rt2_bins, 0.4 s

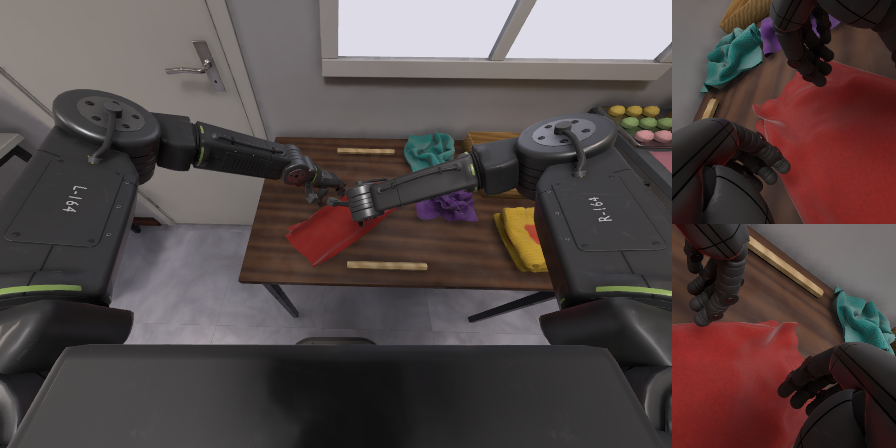R 496 -86 820, 0 0 -100, 92 -40 0, 60, tips 13 3 104, 18 76 106, 4 75 105, -11 76 102, -23 78 91. L 551 17 819, 0 1 -100, -54 84 1, 60, tips 12 -3 105, 18 -76 105, 3 -76 105, -10 -76 102, -23 -76 91. Base. Head 0 58. Camera 124 -1 1362, 53 0 -85, 0 -100 0

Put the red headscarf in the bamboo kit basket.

0 117 137 121 129 128 108 66 128 128 128 128 128 128 128 128 128 128 128 128 128 128 128 132 119 121 127 128 100 66 128 128 128 128 128 128 128 128 128 128 128 128 128 128 128 128 128 128 128 128
